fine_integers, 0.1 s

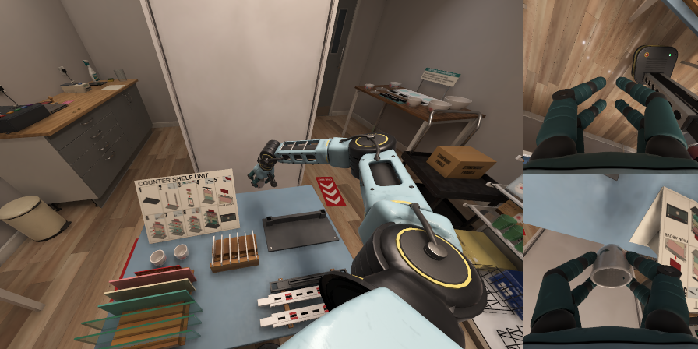R 584 -433 973, 40 -7 -91, 18 98 0, 35, tips 19 -25 131, 19 26 131, -19 25 130, -19 -24 130. L 204 500 1108, 0 0 -100, 0 -100 0, 12, tips 19 15 131, 19 -14 131, -19 -14 131, -19 14 131. Base. Head -40 40. Camera 117 -55 1511, 59 -49 -64, -64 -77 0
58351,-43307,97289,2449,27084,-532,3545,1887,-2531,13052,1857,2634,13059,-1857,2480,13040,-1857,-2370,13034,20440,50010,110841,31395,61,-74,1224,1857,1452,13124,1857,-1392,13112,-1857,-1393,13112,-1857,1423,13110,0,0,0,-6973,6976

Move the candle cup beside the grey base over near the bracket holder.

58453,-43310,97315,2448,27083,-536,2085,1858,-1314,12688,1857,561,12406,-1857,634,12487,-1857,-663,12470,20555,50019,110871,31395,59,-52,1263,1857,1473,13131,1857,-1394,13125,-1857,-1395,13124,-1857,1460,13122,-459,-10,-18,-6973,6976
